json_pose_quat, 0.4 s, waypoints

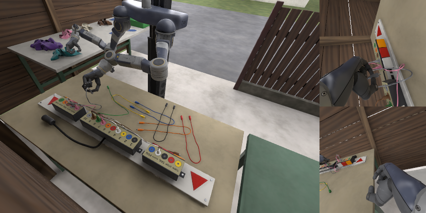R 400 -430 921, 7 82 -57, 100 -9 0, 11, tips 18 28 107, 18 66 108, 6 44 74, -9 40 66, -21 39 59. L 593 93 923, 58 48 -66, -64 77 0, 2, tips 18 -34 106, 19 -57 108, 6 -45 63, -10 -43 56, -22 -42 51. Base. Camera 861 804 1482, -57 -43 -70, -65 76 6
{"right": {"position": [0.400, -0.430, 0.921], "rotation": [0.313, -0.654, -0.598, -0.342], "gripper": 0.011, "thumb": [0.018, 0.028, 0.107], "index": [0.018, 0.066, 0.108], "middle": [0.006, 0.044, 0.074], "ring": [-0.009, 0.040, 0.066], "little": [-0.021, 0.039, 0.059]}, "left": {"position": [0.593, 0.093, 0.923], "rotation": [0.391, -0.308, 0.856, 0.140], "gripper": 0.002, "thumb": [0.018, -0.034, 0.106], "index": [0.019, -0.057, 0.108], "middle": [0.006, -0.045, 0.063], "ring": [-0.010, -0.043, 0.056], "little": [-0.022, -0.042, 0.051]}, "base": [0.000, 0.000, 0.000]}

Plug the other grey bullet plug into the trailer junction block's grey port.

{"right": {"gripper": 0.012, "middle": [0.006, 0.043, 0.074], "ring": [-0.010, 0.040, 0.066]}, "left": {"position": [0.648, 0.165, 0.919], "rotation": [0.496, -0.235, 0.824, 0.141], "gripper": 0.000, "thumb": [0.019, -0.039, 0.103], "index": [0.020, -0.051, 0.105], "middle": [0.006, -0.044, 0.063], "little": [-0.021, -0.041, 0.051]}}
